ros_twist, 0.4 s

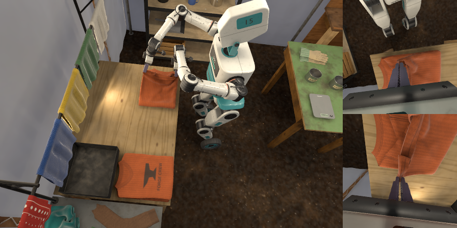R 590 -137 940, 27 7 -96, 18 98 12, 7. L 362 -84 938, 0 0 -100, 18 98 0, 3. Base. Camera 582 924 2304, -10 -45 -89, -99 10 6

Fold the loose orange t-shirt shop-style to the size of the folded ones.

right_twist: {linear: {x: -0.014, y: -0.066, z: -0.081}, angular: {x: 0.12, y: -0.02, z: 0.00}}
right_gripper: {position: 0.007}
left_twist: {linear: {x: -0.012, y: -0.062, z: -0.082}, angular: {x: 0.00, y: 0.00, z: 0.00}}
left_gripper: {position: 0.000}
cmd_vel: {linear: {x: 0.000, y: 0.000}, angular: {z: 0.000}}
